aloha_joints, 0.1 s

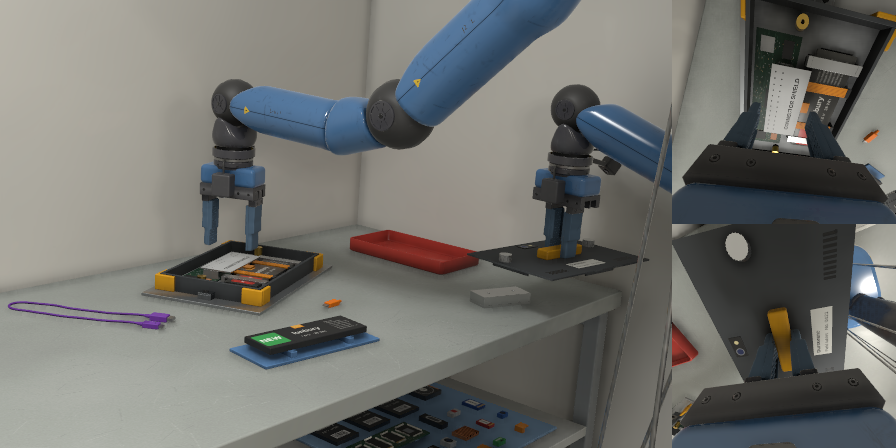R joints -46 18 94 0 -111 -79, 395 112 954, 0 0 -100, -81 -58 0, 21. L joints 48 39 55 0 -94 108, 467 639 929, 0 -1 -100, -40 -91 0, 64. Torso joints 767. Base. Camera -1107 593 1317, 97 -8 -22, -7 -100 6
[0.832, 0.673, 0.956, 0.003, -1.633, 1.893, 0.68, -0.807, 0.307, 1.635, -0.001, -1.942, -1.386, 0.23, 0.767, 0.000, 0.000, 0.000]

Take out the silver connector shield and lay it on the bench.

[0.827, 0.682, 0.873, 0.003, -1.558, 1.890, 0.68, -0.806, 0.307, 1.636, -0.001, -1.944, -1.386, 0.00, 0.767, 0.000, 0.000, 0.000]
